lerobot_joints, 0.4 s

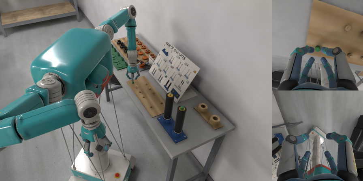R joints 87 106 -68 126 -65 94 46, 308 -402 437, 0 0 -100, -100 8 0, 62, tips 0 -38 123, 38 0 123, 0 38 123, -38 0 123. L joints 28 95 -95 129 -144 37 82, 147 455 50, 0 0 -100, 97 24 0, 29, tips 0 21 123, 21 0 123, 0 -21 123, -21 0 123. Torso joints 585. Base. Camera 592 -782 1120, -24 70 -67, 95 31 -1
{"right_j1.pos": 87.3, "right_j2.pos": 105.9, "right_j3.pos": -67.6, "right_j4.pos": 126.3, "right_j5.pos": -65.0, "right_j6.pos": 94.4, "right_j7.pos": 46.4, "right_grip.pos": 50, "right_thumb_x.pos": 0.0, "right_thumb_y.pos": -38.0, "right_thumb_z.pos": 123.0, "right_index_x.pos": 38.1, "right_index_y.pos": 0.0, "right_index_z.pos": 123.1, "right_middle_x.pos": 0.0, "right_middle_y.pos": 37.9, "right_middle_z.pos": 123.1, "right_ring_x.pos": -38.3, "right_ring_y.pos": 0.0, "right_ring_z.pos": 123.3, "left_j1.pos": 27.8, "left_j2.pos": 95.2, "left_j3.pos": -95.3, "left_j4.pos": 128.5, "left_j5.pos": -143.9, "left_j6.pos": 37.4, "left_j7.pos": 82.1, "left_grip.pos": 23, "left_thumb_x.pos": 0.0, "left_thumb_y.pos": 21.2, "left_thumb_z.pos": 123.4, "left_index_x.pos": 21.1, "left_index_y.pos": 0.0, "left_index_z.pos": 123.1, "left_middle_x.pos": 0.0, "left_middle_y.pos": -21.2, "left_middle_z.pos": 122.7, "left_ring_x.pos": -21.4, "left_ring_y.pos": 0.0, "left_ring_z.pos": 123.0, "t1.pos": 584.8, "forward.pos": 0.0, "left.pos": 0.0, "turn_left.pos": 0.0}

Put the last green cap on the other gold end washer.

{"right_j1.pos": 87.3, "right_j2.pos": 105.9, "right_j3.pos": -67.6, "right_j4.pos": 126.3, "right_j5.pos": -65.0, "right_j6.pos": 94.4, "right_j7.pos": 46.4, "right_grip.pos": 49, "right_thumb_x.pos": 0.0, "right_thumb_y.pos": -37.7, "right_thumb_z.pos": 123.0, "right_index_x.pos": 38.6, "right_index_y.pos": 0.0, "right_index_z.pos": 123.0, "right_middle_x.pos": 0.0, "right_middle_y.pos": 38.6, "right_middle_z.pos": 123.1, "right_ring_x.pos": -38.5, "right_ring_y.pos": 0.0, "right_ring_z.pos": 123.2, "left_j1.pos": 27.6, "left_j2.pos": 90.1, "left_j3.pos": -97.5, "left_j4.pos": 123.6, "left_j5.pos": -147.4, "left_j6.pos": 36.3, "left_j7.pos": 85.2, "left_grip.pos": 20, "left_thumb_x.pos": 0.0, "left_thumb_y.pos": 16.2, "left_thumb_z.pos": 122.5, "left_index_x.pos": 17.1, "left_index_y.pos": 0.0, "left_index_z.pos": 123.1, "left_middle_x.pos": 0.0, "left_middle_y.pos": -18.2, "left_middle_z.pos": 122.7, "left_ring_x.pos": -17.4, "left_ring_y.pos": 0.0, "left_ring_z.pos": 123.0, "t1.pos": 584.6, "forward.pos": 0.0, "left.pos": 0.1, "turn_left.pos": 0.0}
